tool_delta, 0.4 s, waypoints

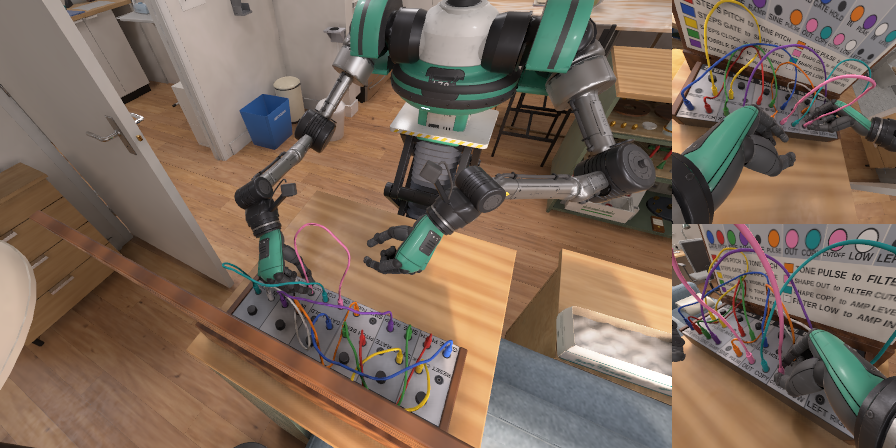R -104 549 334, 60 79 -17, -26 -1 -96, 0, tips 15 36 124, 16 56 126, 6 45 62, -10 42 56, -22 41 51. L 29 477 361, -72 56 41, 26 -33 91, 9, tips 15 -30 124, 15 -63 125, 6 -43 74, -10 -40 66, -21 -39 60. Base. Camera 635, -6 73 68, 100 8 0

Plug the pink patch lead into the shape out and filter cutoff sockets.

R504499494500505500505t500497500i499506500m500498508r500498510l501498508 L501500500500500500501t500500500i500500500m500500499r500500500l500500500 B500500500
